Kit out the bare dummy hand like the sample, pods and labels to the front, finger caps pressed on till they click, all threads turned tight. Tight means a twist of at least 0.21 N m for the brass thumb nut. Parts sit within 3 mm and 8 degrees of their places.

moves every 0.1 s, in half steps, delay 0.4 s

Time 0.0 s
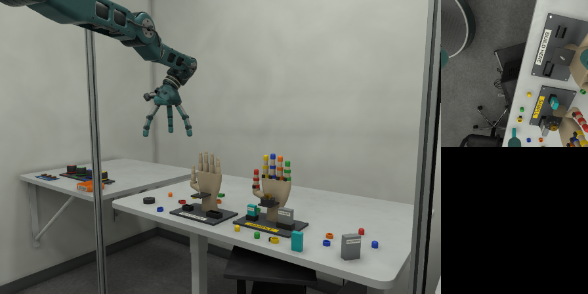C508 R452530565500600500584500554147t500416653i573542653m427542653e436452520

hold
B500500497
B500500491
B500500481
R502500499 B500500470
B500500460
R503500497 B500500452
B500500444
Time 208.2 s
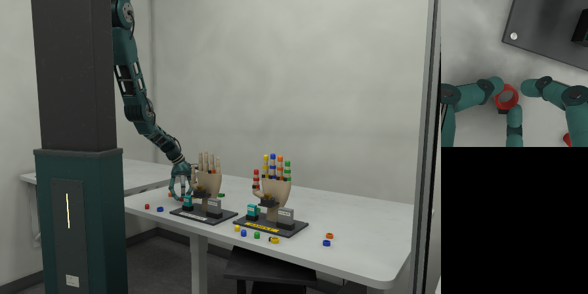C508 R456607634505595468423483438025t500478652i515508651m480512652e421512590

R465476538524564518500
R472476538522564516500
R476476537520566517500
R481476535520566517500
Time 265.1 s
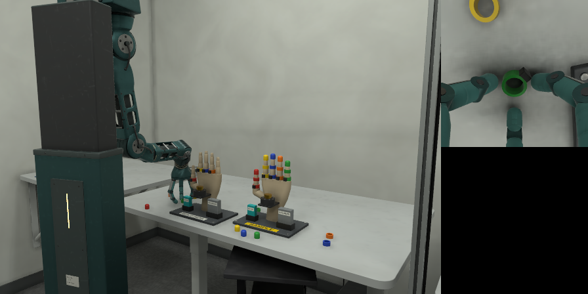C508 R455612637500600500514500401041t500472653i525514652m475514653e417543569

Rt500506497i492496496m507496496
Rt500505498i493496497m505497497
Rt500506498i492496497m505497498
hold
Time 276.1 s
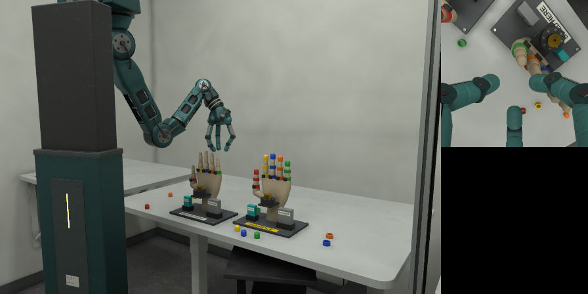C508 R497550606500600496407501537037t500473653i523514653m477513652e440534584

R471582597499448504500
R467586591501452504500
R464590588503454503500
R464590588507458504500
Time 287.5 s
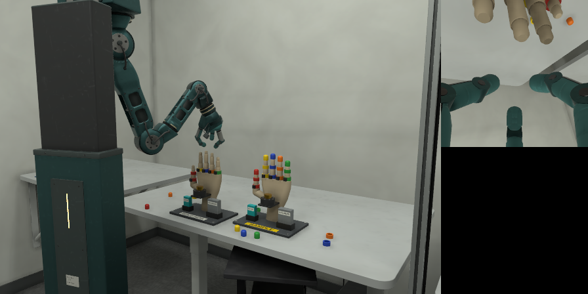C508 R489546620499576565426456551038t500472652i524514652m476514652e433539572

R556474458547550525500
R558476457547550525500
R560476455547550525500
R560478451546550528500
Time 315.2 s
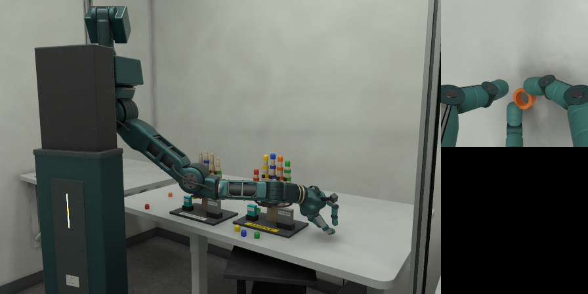C508 R587605536563576518426565482021t500484650i518510652m483510652e475566542

R409416538521464494500
R408422542517462493500
R409424550512460492500
R410426556508456491500
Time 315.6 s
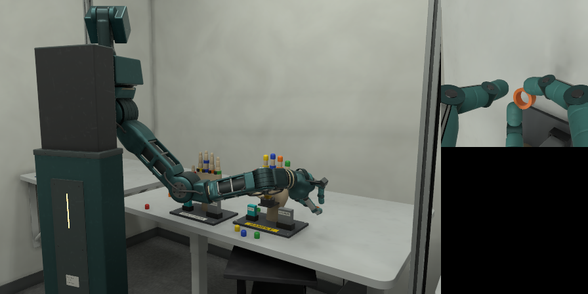C508 R574587540562568540433572483021t500484650i518510652m483510652e468573538

R413428564506454492500
R416430567504454493500
R416434573502454493500
R415438578498452494500
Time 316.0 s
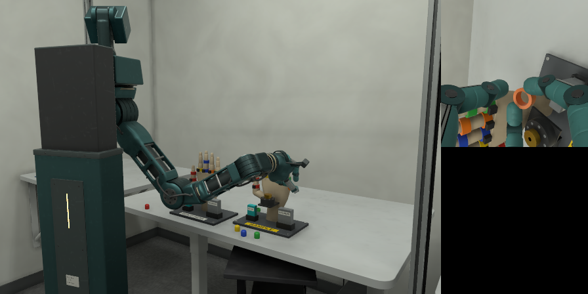C508 R555571550552560561442577474021t500484650i518510652m483510652e462578536

R413446580496452493500
R412450583494452493500
R411456585490450495500
R409462588486450494500
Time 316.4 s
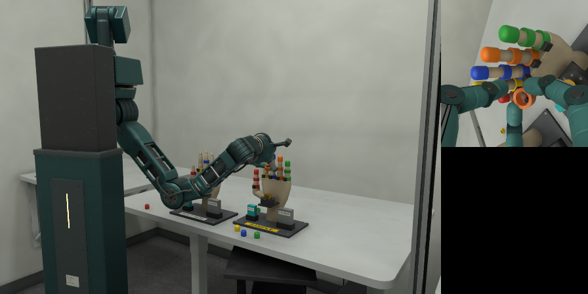C508 R537557564533557576457580459021t500484650i518510652m483510652e462578536

R406468589483448493500
R405474587483448491500
R409482580482450489500
R416490567481454487500
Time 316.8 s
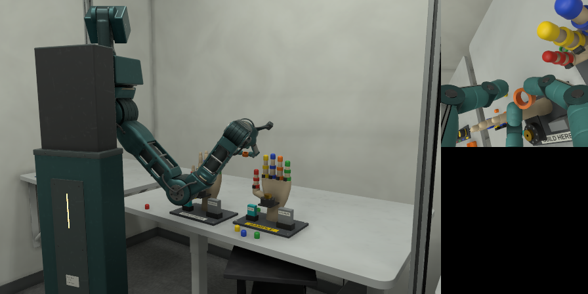C508 R518548581510561579477578442021t500484650i518510652m483510652e466576539

R430502552484462488500
R446512537489470491500
R469520522494482493500
R486522508
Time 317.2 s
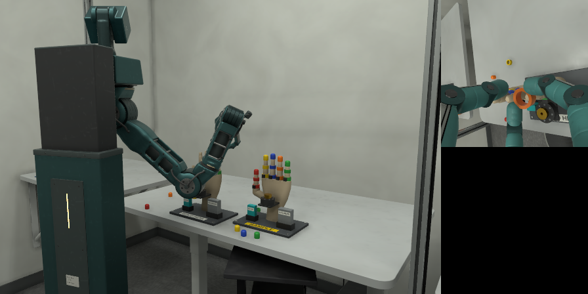C508 R499544597489571569504570429021t500484650i518510652m483510652e471572549

R496516501
hold
hold
hold
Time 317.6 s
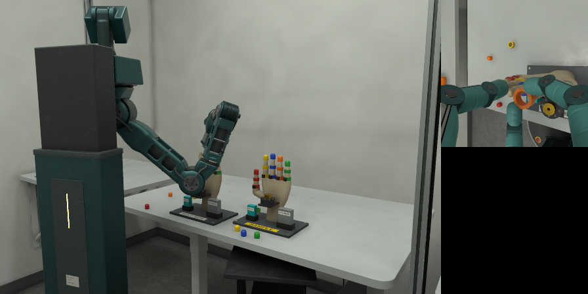C508 R489547603482577561522564426021t500484650i518510652m483510652e473572557

R502500499
R501502498
R501504498
R499508498
R500512500
R500512500
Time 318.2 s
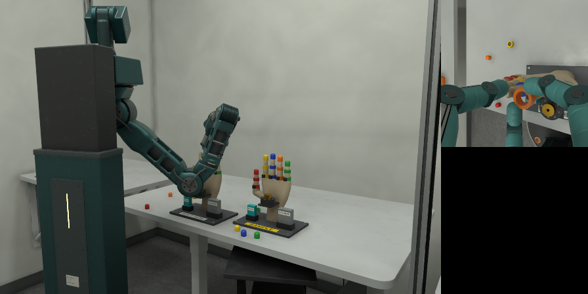C508 R489549603482577561522564426021t500484650i518510652m483510652e471573557

R500512500
R500512500
R500512500
R500512500
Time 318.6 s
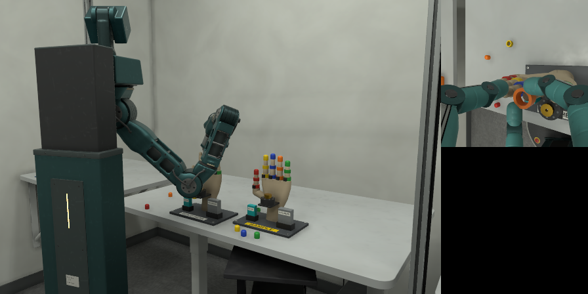C508 R489550603482577561522564426021t500484650i518510652m483510652e470574557

R498512501
R498512501
R500514500498500501500
R500514500
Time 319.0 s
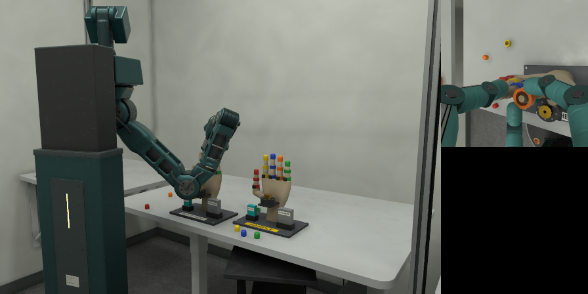C508 R489553603482577561522564426021t500484650i518510652m483510652e469576557

R500512500
R502512499
R502512499
R500512500
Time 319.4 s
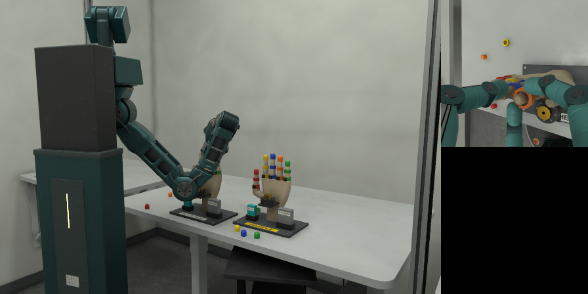C508 R489555603482577561522564426021t500484650i518510652m483510652e467577557

R500512500
R500512500
R500512500
R500510500
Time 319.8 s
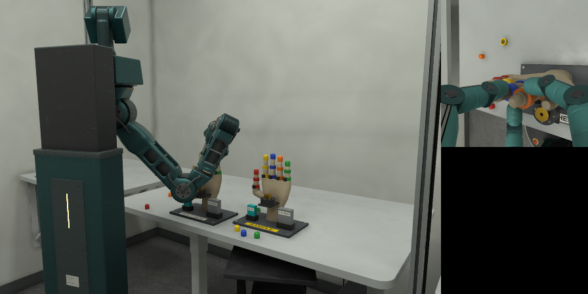C508 R489558603482577561521563426021t500484650i518510652m483510652e466579557

R500506500
hold
hold
hold
